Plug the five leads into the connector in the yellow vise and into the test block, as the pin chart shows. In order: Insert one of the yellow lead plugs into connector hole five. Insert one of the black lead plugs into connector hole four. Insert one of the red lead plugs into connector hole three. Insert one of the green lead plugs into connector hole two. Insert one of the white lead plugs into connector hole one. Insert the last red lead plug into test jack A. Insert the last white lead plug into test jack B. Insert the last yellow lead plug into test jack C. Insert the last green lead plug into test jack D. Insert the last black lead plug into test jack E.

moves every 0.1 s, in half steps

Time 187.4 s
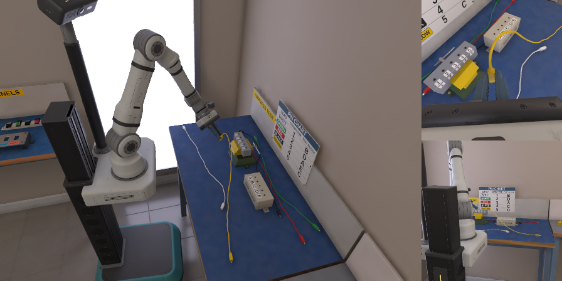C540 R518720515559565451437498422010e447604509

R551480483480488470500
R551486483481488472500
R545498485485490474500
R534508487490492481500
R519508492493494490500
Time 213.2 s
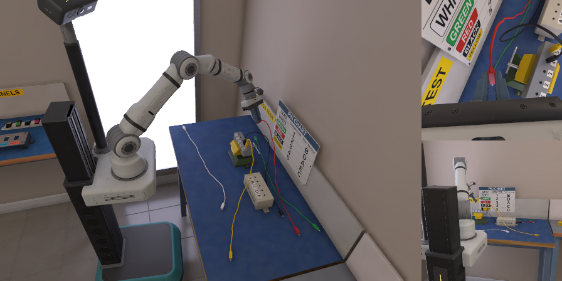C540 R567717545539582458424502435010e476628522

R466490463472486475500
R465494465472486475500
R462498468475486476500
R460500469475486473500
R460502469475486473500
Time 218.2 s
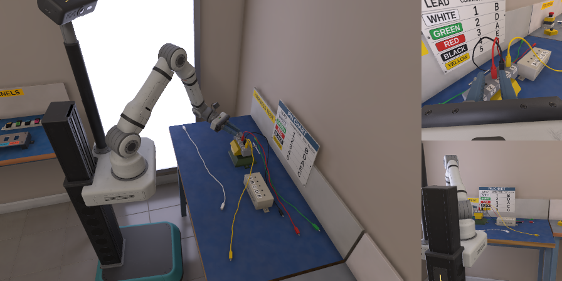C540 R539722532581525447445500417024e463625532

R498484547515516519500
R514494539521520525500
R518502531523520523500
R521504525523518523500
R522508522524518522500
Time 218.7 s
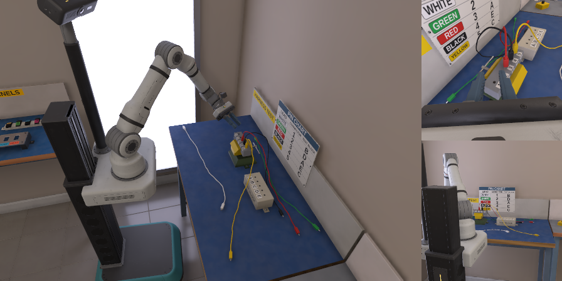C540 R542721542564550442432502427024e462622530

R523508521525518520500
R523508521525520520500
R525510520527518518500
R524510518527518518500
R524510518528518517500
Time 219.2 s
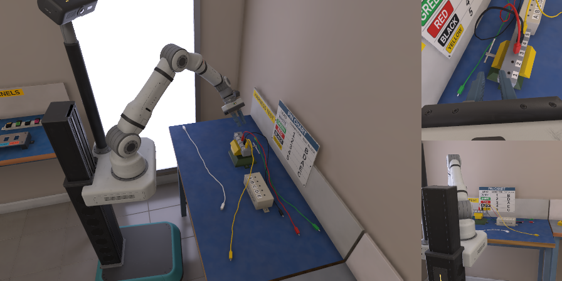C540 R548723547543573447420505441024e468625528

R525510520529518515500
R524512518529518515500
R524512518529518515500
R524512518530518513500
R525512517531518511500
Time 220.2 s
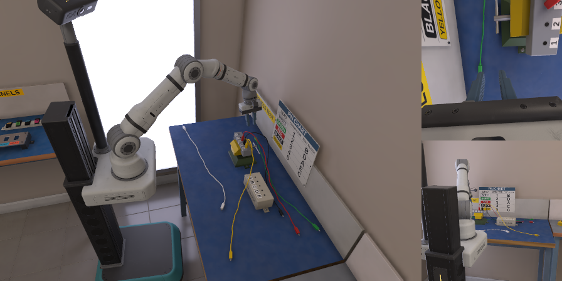C540 R562730557513599489404510475024e482633520

R523516516534518504500
R523518516535518503500
R522520515534516501500
R522522515533516500500
R522526515533516500500
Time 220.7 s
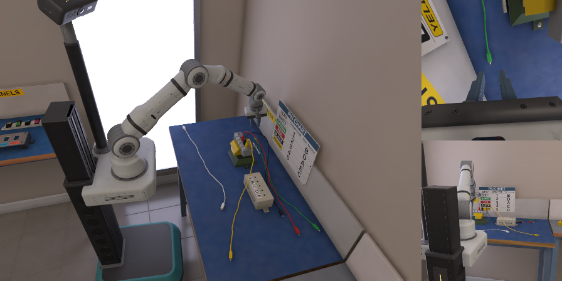C540 R568735561512598519401513494024e487635514

R524544515526512500500
R525560517519508500500
R519560514511506498500
R508548504
R499526503
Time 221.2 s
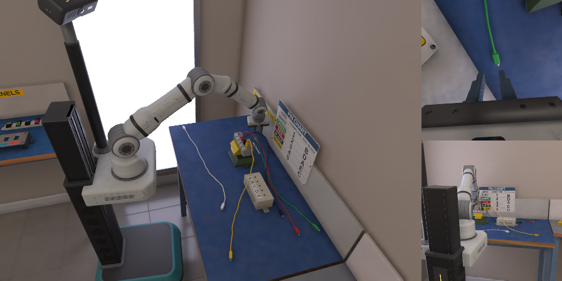C540 R574747564514594532401514504024e493644514

hold
R500500500
hold
hold
hold
R497510499500498500500
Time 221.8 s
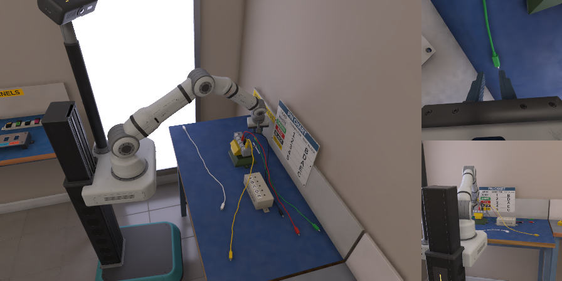C540 R574750564515594532401514504024e494645514

R494522499500496500500
R494534499500494500500
R496536498500494500500
R496532498
R499526498
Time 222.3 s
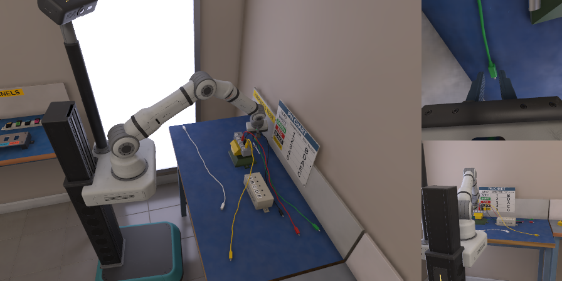C540 R573758564513594533401514500024e496649514

R497520499
R500514500
R500506500
hold
R500504500500500500476
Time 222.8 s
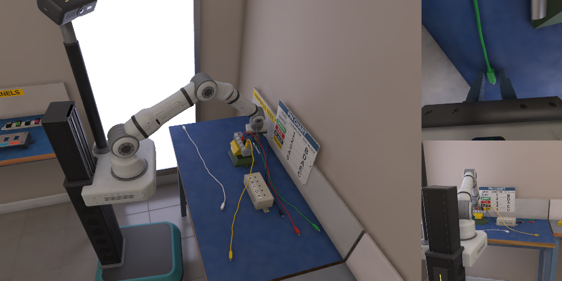C540 R573760564513594533401514500024e496650515

hold
hold
hold
hold
hold
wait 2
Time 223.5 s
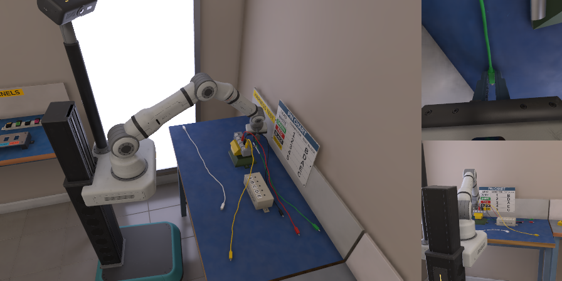C540 R572760564513594533401514500010e496650515

R503484501492496496500
R503464501485492491500
R503450501478490485500
R502446496475488480500
R505446497472488480500
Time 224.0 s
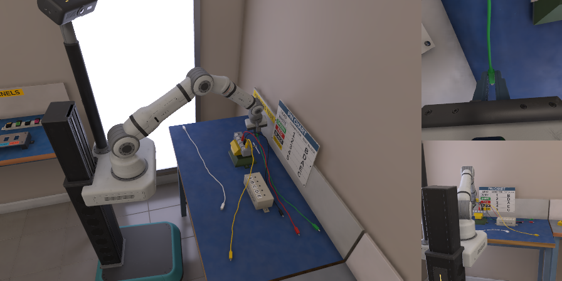C540 R573753564519596522403522492010e492644517

R507444496471488478500
R506442494473490477500
R503442491473490477500
R501440487471490478500
R499438484470490479500
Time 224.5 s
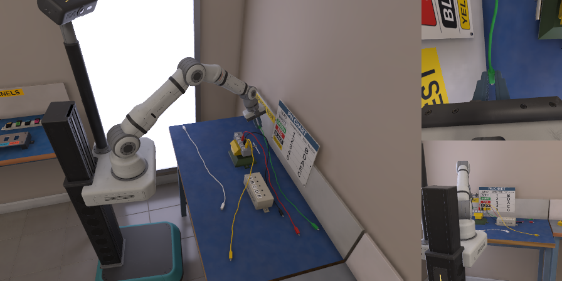C540 R574738562537593500410536474010e483635521

R491438479470490479500
R486440476470492479500
R481444472467492483500
R476448468467492486500
R469456463465490487500
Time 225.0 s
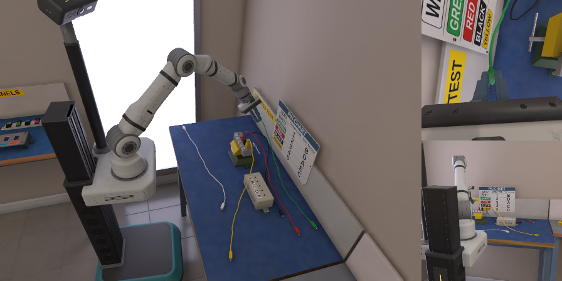C540 R570721555554581477421540454010e473625522

R463462462466490489500
R460470464465492490500
R458478465466492492500
R458488465466490492500
R458492465464488493500
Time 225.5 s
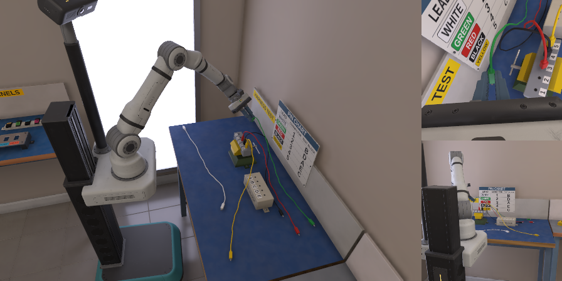C540 R559713545564565459429529436010e465619522

R459498467464488493500
R461504470467490493500
R462508472467488493500
R464514471466486492500
R468520473467486490500
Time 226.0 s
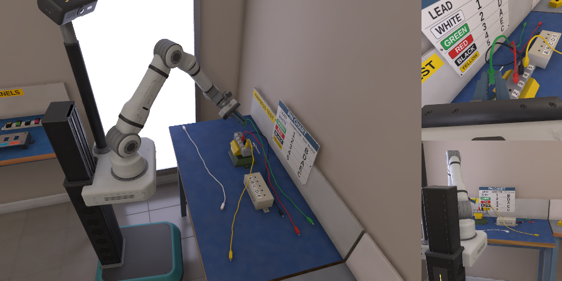C540 R549715537574545449439510421010e462618525

R474526474473488492500
R486532476481492493500
R497532481488494496500
R501522487
hold
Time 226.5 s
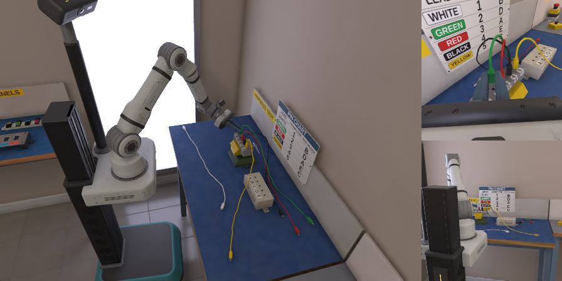C540 R545722532579532449446500416010e465623529

hold
hold
R498510501
R498520501
R498522501
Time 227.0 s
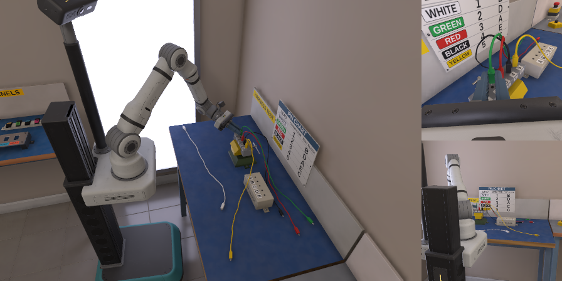C540 R545724531579533448445500416010e466625530

R501518502
R500518500
R500522500
R500526500
R500530500
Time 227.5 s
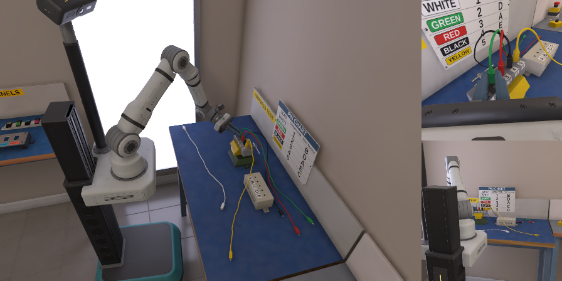C540 R545728532580531448445501416010e468628532

hold
hold
R500516500
R500510500
R500502500
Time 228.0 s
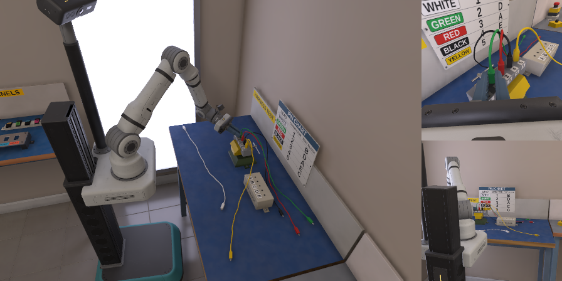C540 R545728532580530448445501416010e468628532

R500496500
hold
hold
R500506500
R500516500
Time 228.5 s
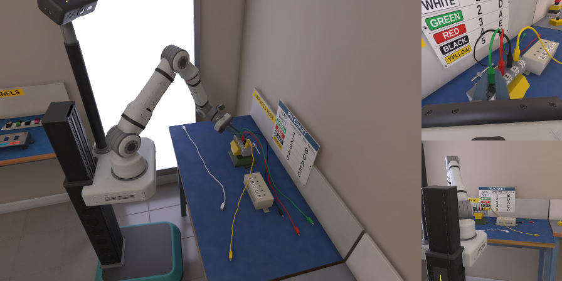C540 R545728532579533448445500416010e467627531

R500518500
R500516500
R500510500
R500506500501500504514
R500504500
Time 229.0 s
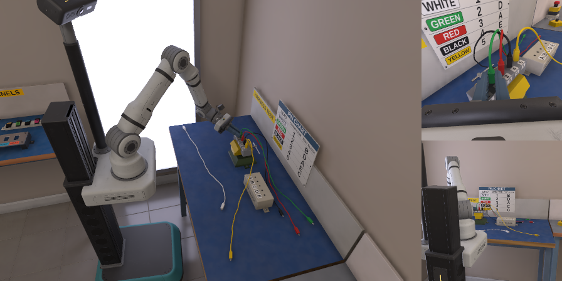C540 R545728532580531448445501416014e468628532

hold
hold
R496496501
R487490509
R472482519501500502500
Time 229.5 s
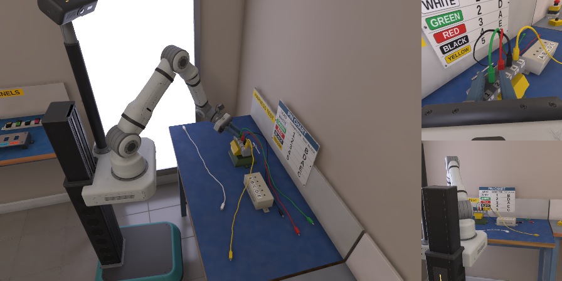C540 R544728532579532448445500416024e467627532

R457474529507504510500
R445474534512508518500
R442480539517512525500
R439490542519512528500
R442500546521514529500
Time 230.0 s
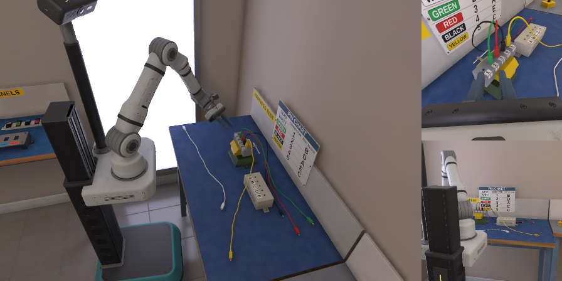C540 R530722542568551448439500420024e455618530

R442506546523514528500
R442508543524514530500
R442510543524514530500
R442512543525514527500
R442514546526514526500
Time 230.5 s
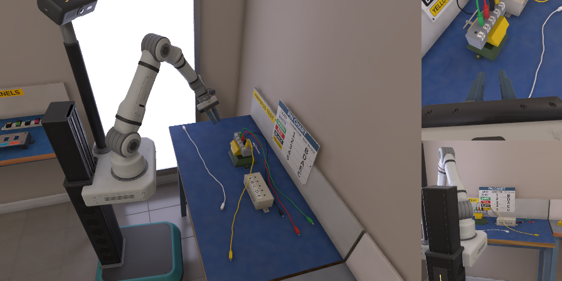C540 R514725554546577455430500429024e449613528

R442514546526514526500
R443516545526514526500
R445518544528514525500
R444518542528514525500
R442518543528514525500
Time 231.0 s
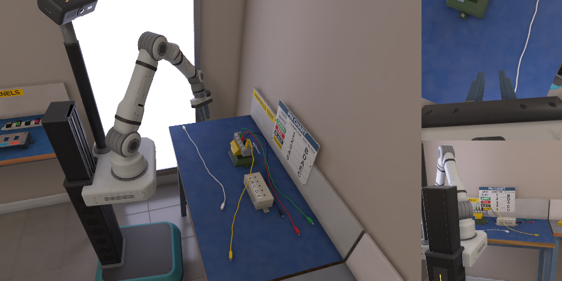C540 R499729567521594473421500438024e447612526

R442520543530514523500
R443522545532514522500
R445522544530514521500
R444522542530514521500
R444526542532514520500
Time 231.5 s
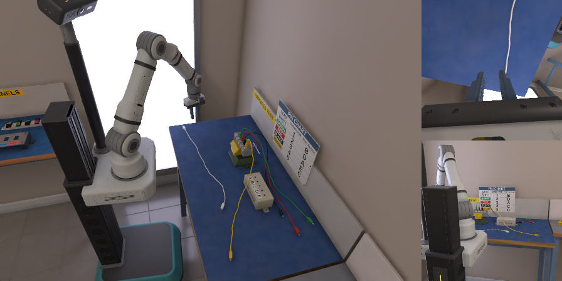C540 R483734579500600500414500449024e446611525

R444528542534514518500
R445532541534512518500
R450538537531512518500
R458544530530512516500
R472548519522508512500
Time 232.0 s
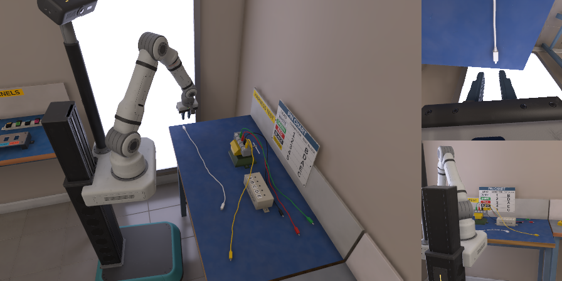C540 R470744590487595530408500460024e447613528

R485544510513506506500
R493528504
R497510499503500501500
R499500498
hold
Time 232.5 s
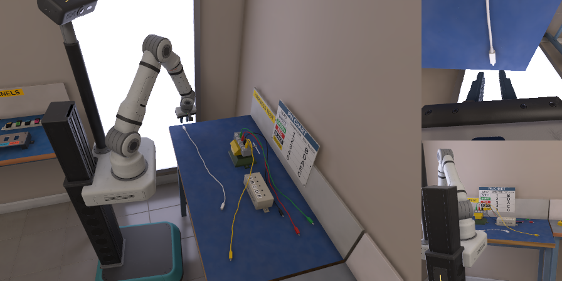C540 R468750592485592536408500462024e450616531

R500502500
R499512496
R500524493
R499534491
R498538494
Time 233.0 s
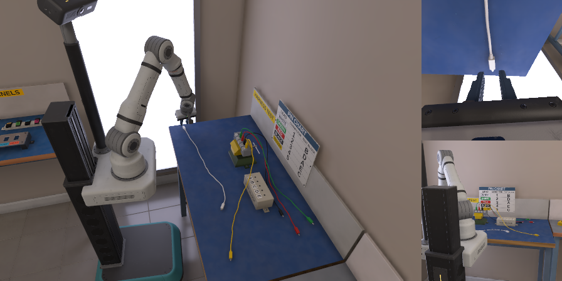C540 R468753591485592536408500462024e452619533

R498534497
R501530497
R501522497500498500500
R499514498
R500506500
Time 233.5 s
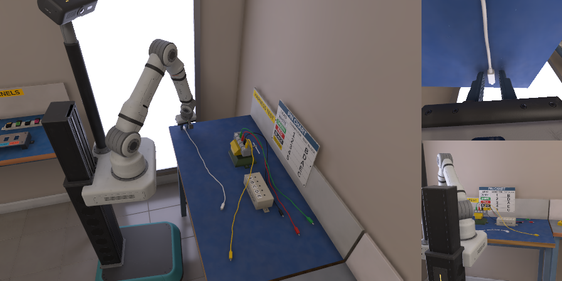C540 R468761590485592536408500461024e455623537

hold
R498508501500500500476
hold
hold
hold
hold
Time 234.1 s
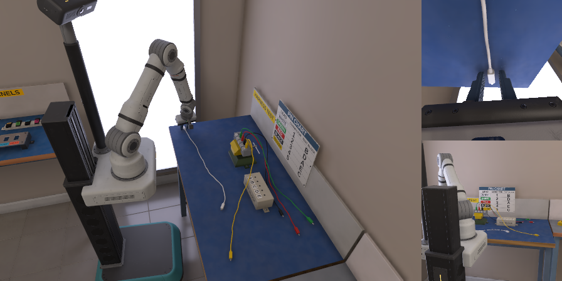C540 R468761590485592536408500461024e455623537

hold
hold
hold
hold
hold
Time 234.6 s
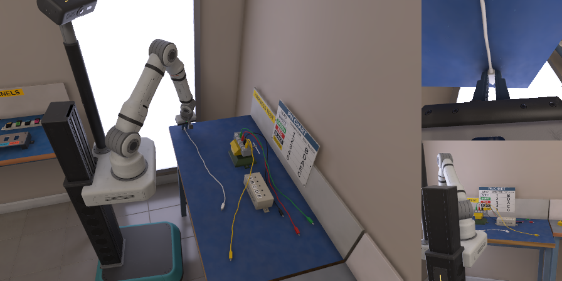C540 R468761589485592536408500461010e455623537

hold
hold
R503482501493498497500
R506456498487494494500
R513440494480492492500
R519442485476490489500
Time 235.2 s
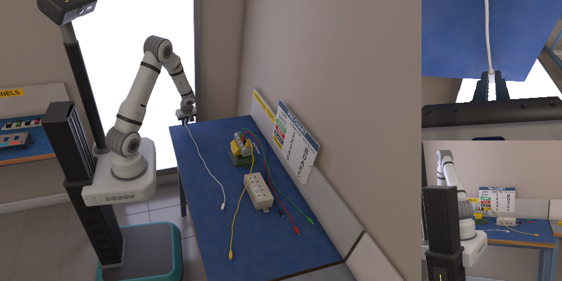C540 R470752588488596525410500457010e450618533

R528446481474490486500
R540448474470488484500
R550448467469486482500
R557454463468486480500
R560458460468486480500
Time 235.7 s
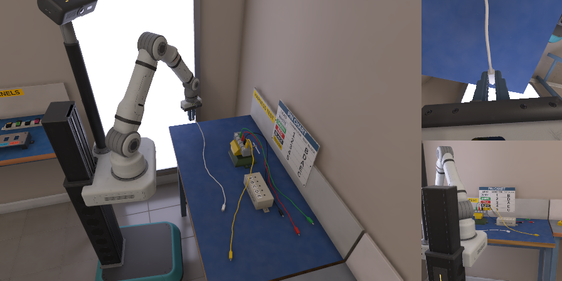C540 R482738580501600498416500446010e446613528

R562462459468486478500
R563466458470486477500
R563468458470486477500
R564470455470486477500
R564472455470486477500
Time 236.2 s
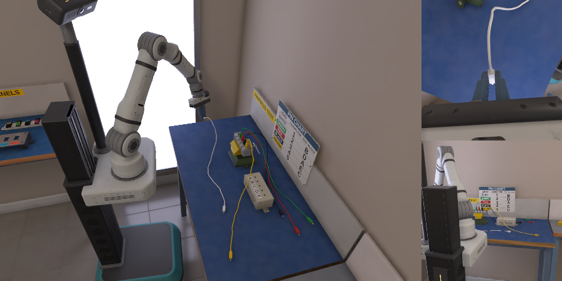C540 R499729569524593472423501436010e446612528

R564474455472486475500
R565476457472486475500
R565478457474486474500
R565478457474486474500
R564478455475484473500
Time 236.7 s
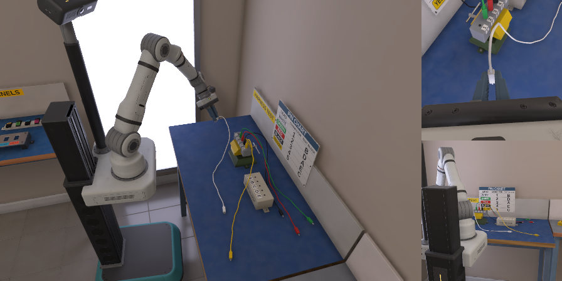C540 R516723557548576455432500427010e449614528

R564480455475484473500
R564482455477486472500
R567486456476486470500
R567490456479486471500
R567496456480486473500
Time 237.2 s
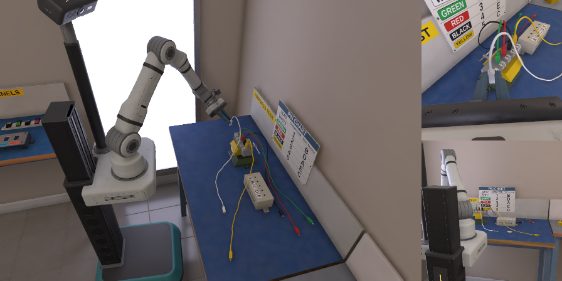C540 R534719545570550450442500419010e454617529

R562506456485488477500
R550518467490494485500
R532520479496498493500
R513512491
hold
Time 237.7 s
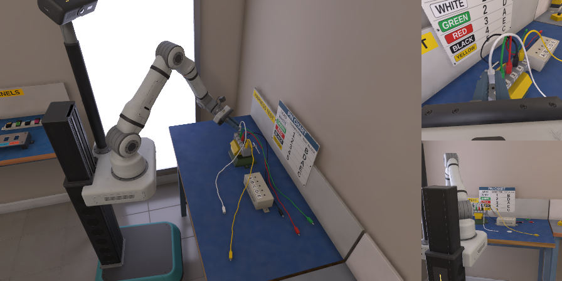C540 R544722538577540450445500416010e462622530

hold
hold
R500510500
R500520500
R500522500
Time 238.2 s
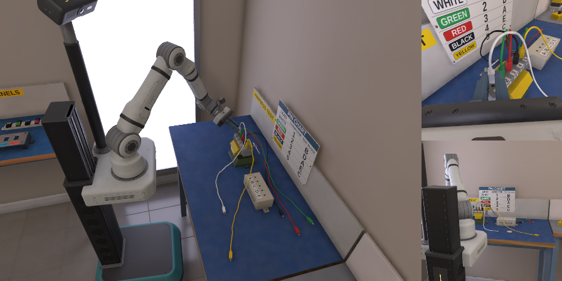C540 R543724538577540450445500416010e463623531

R498518501
R497518499
R500520500
R498526501
R498526501
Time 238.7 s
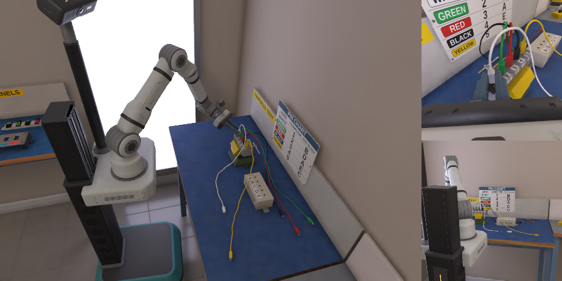C540 R544728538577538449445500417010e465627533

hold
hold
R500514500
R500506500
R500498500
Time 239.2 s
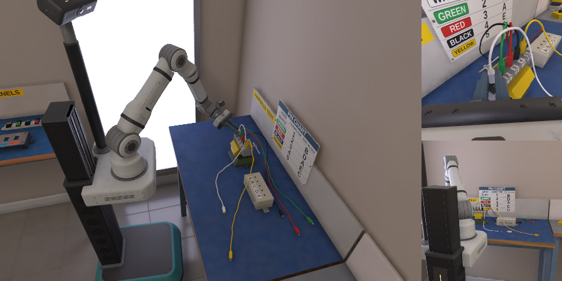C540 R544728538577539449445500416010e465627533

R498494501
R498492501
hold
hold
R498504501
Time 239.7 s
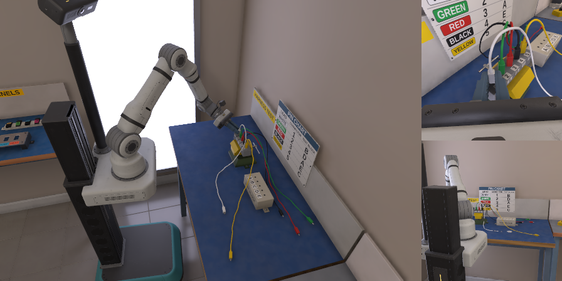C540 R544728538576541450445500416010e465626532

R497514499
R497516499
hold
R498510501
R498504501501498504514
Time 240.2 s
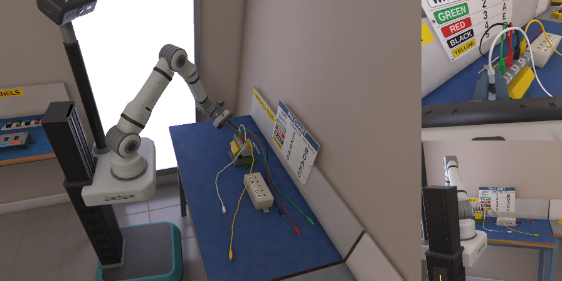C540 R543728538577538449445501416010e465627533

R498502501
hold
R499500498
hold
hold
hold
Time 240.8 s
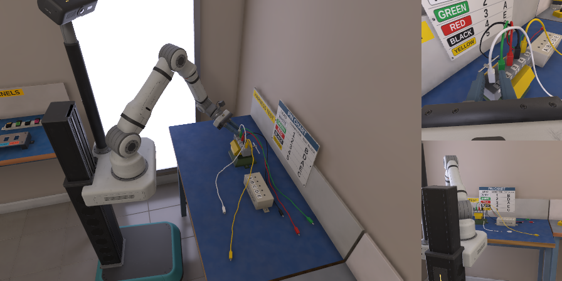C540 R543728538577539450446500416024e465626532

R487490509
R472480516502502499500
R462474511506504498500
R461476495513508498500
R466482460522514497500
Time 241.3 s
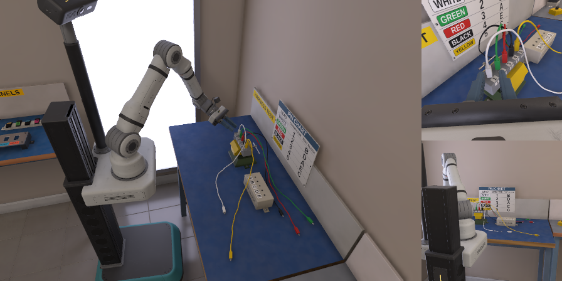C540 R536724540576541450443505418024e459621531

R474490428530520495500
R488498410533522495500
R500502406531522496500
R510506410530522495500
R514508412530524495500
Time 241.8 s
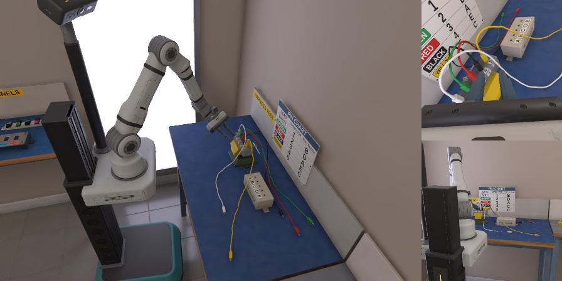C540 R534723518569552449430529435024e458612517

R515506425530524495500
R513504443531526492500
R506502470541536478500
R502502492552548463500
R500500500560558453500
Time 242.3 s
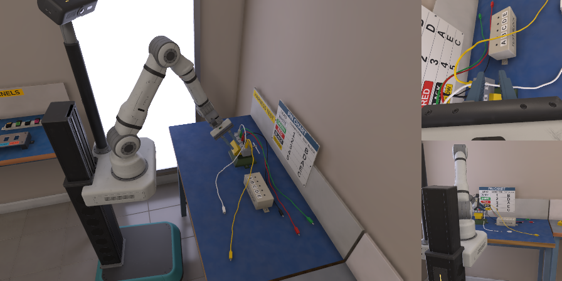C540 R536724505563559450423555468024e460610509

R500500500566562447500
R500500500569564445500
R500500500568564448500
R500500500565560450500
R502500496558556454500
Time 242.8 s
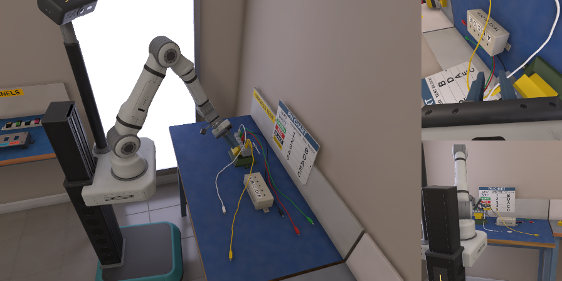C540 R536725505563559450463580548024e460610509

R506502477545544470500
R514504455534532487500
R521508434529528493500
R528510422526528495500
R533512416526528495500
